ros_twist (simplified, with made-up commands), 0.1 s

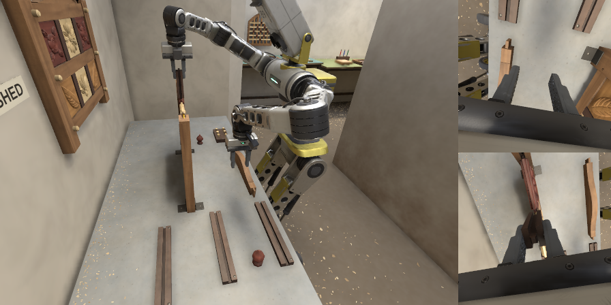R 499 -63 456, 0 -18 -98, -100 0 0, 25. L 299 205 181, 0 -1 -100, 100 0 0, 46. Base. Camera 508 930 695, -19 -83 -53, -98 21 3

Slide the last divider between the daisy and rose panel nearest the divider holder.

right_twist: {linear: {x: 0.003, y: 0.002, z: -0.026}, angular: {x: 0.00, y: 0.00, z: 0.00}}
right_gripper: {position: 0.000}
left_twist: {linear: {x: 0.000, y: 0.000, z: 0.000}, angular: {x: 0.00, y: 0.00, z: 0.00}}
left_gripper: {position: 0.046}
cmd_vel: {linear: {x: 0.000, y: 0.000}, angular: {z: 0.00}}
